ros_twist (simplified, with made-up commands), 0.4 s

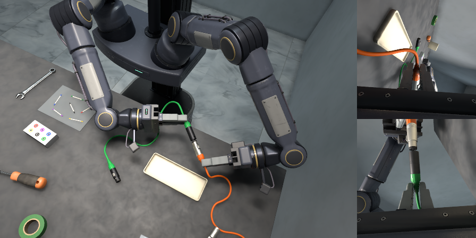R 368 375 111, -53 85 3, -14 -6 -99, 12. L 446 500 94, 52 -79 -33, 39 -13 91, 12. Camera 725 519 721, -49 -22 -85, -51 86 8

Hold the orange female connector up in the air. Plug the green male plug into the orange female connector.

right_twist: {linear: {x: 0.009, y: 0.010, z: 0.003}, angular: {x: 0.00, y: 0.00, z: 0.02}}
right_gripper: {position: 0.000}
left_twist: {linear: {x: 0.000, y: 0.000, z: 0.000}, angular: {x: 0.00, y: 0.00, z: 0.00}}
left_gripper: {position: 0.000}
